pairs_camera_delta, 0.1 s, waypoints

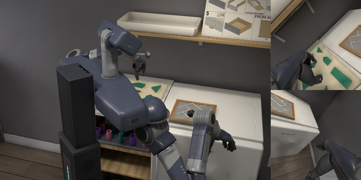R 342 257 1385, -1 89 46, 84 -24 48, 96, tips 15 -12 123, 21 106 124, 4 106 125, -13 107 122, -28 104 102. L 27 -79 1802, 0 88 47, -46 42 -78, 30, tips 15 -16 124, 16 -77 125, 6 -44 74, -10 -40 66, -22 -39 59. Base. Camera 1808, 1 -89 -46

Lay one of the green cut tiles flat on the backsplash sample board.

R: position x=+1 y=-1 z=+1 rotation rx=-0.2 ry=-0.1 rz=+0.1 thumb thumb_x=+0 thumb_y=+0 thumb_z=+0 | L: position x=-50 y=+26 z=+14 rotation rx=-0.3 ry=-12.2 rz=-5.8 grip=-18 thumb thumb_x=+1 thumb_y=-16 thumb_z=-3 index index_x=+1 index_y=+17 index_z=-3 middle middle_x=+0 middle_y=+0 middle_z=-3 ring ring_x=+0 ring_y=+0 ring_z=-3 little little_x=+1 little_y=+0 little_z=-2 | base forward=+0 left=+0 turn_left=+0.0
